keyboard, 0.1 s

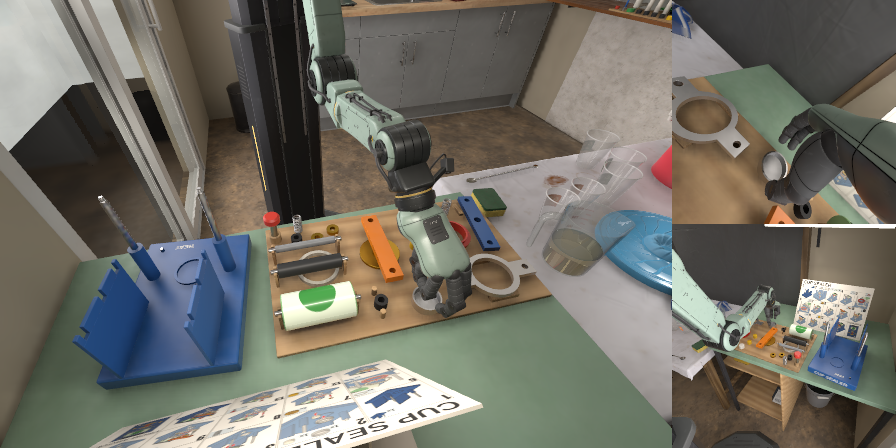R 171 484 341, 0 100 1, 43 1 -90, 65, tips 19 14 149, 31 99 150, 8 98 150, -13 48 80. Camera 1328, -1 69 72, 100 1 0

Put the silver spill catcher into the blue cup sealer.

> z2
